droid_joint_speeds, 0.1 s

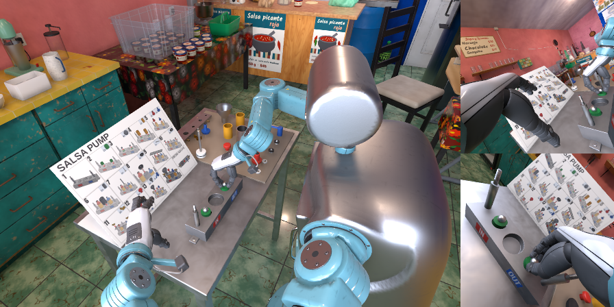R joints 97 35 -90 137 49 -93 92, 426 -82 68, 0 0 -100, 99 15 0, 12, tips 17 32 124, 22 58 126, 4 60 125. L joints 63 78 -51 120 126 -28 -25, 488 193 176, 15 -62 -77, -64 53 -56, 96, tips 15 12 123, 21 -106 124, 4 -106 125. Torso joints 224. Base. Camera 153 509 730, 30 -71 -63, -93 -36 -3

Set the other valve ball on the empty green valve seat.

[0.00, 0.00, 0.00, 0.00, 0.00, 0.00, 0.00, 0.86, -0.001, -0.013, 0.001, -0.003, 0.012, 0.000, 0.000, 0.000, 0.000, 0.00, 0.00, 0.00, 0.00, 0.00, 0.00, 0.00, 0.00, 0.000, 0.000, 0.000, 0.000, 0.000, 0.000, 0.000, 0.000, 0.000, 0.000, 0.000, 0.000, 0.00]
